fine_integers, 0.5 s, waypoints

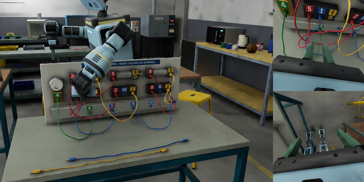R 346 -120 326, 0 0 -100, 0 -100 0, 110. L 222 527 213, -15 -75 -64, -98 19 1, 26. Base. Camera 394 1833 671, -31 -90 -30, -95 32 1
34578,-11991,32607,-31413,-17,16,11000,22175,52689,21312,15139,-18290,6981,2575,0,0,0

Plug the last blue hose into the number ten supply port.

34556,-11992,32635,-31418,-17,8,11000,5563,61454,16522,9452,-20946,4312,2575,2,0,0
